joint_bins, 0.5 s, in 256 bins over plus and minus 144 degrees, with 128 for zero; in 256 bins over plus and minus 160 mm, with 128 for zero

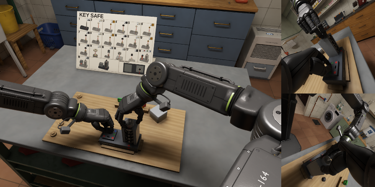R joints 98 36 -102 99 127 -61 -61, 452 -45 141, 1 -1 -100, -37 93 -1, 32, tips 13 17 104, 20 62 105, 5 62 106, -8 34 55, -18 33 50. L joints 95 47 -120 115 86 -11 7, 452 42 58, -2 -31 -95, -48 84 -27, 0, tips 12 -40 101, 14 -47 105, 5 -37 58, -8 -34 51, -18 -34 46. Torso joints 723. Base. Camera 82 -174 638, 70 18 -69, 24 -97 -1

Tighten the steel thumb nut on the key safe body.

128 124 127 123 131 121 117 102 128 128 128 128 128 128 128 128 128 128 128 128 128 128 128 128 128 128 128 128 128 128 0 128 128 128 128 128 128 128 128 128 128 128 128 128 128 128 129 128 128 128
